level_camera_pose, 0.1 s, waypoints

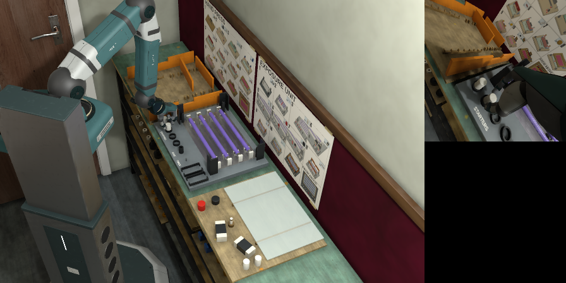R -175 1348 1545, 0 100 0, 70 0 72, 15, tips 15 26 124, 15 68 125, 7 44 69. Base. Camera 2225, 0 68 73, 100 0 0
R456837636500600500570500572015t500500500i500500500m500500500 B500500500

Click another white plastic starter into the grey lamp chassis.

R456835636t500499500m500500501
